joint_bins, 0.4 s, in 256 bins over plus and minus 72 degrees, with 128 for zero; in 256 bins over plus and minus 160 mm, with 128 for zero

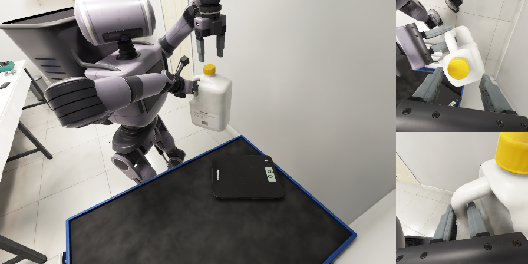R joints -47 140 64 137 -106 16 45, 328 12 171, 25 82 -51, 96 -29 1, 24. L joints 128 1 -85 59 -58 113 -159, 402 4 310, 0 1 -100, 72 70 0, 68. Torso joints 392. Camera 547 -655 546, -23 71 -67, 96 26 -6

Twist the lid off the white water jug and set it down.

128 128 128 128 128 128 128 0 124 130 127 139 127 123 134 184 128
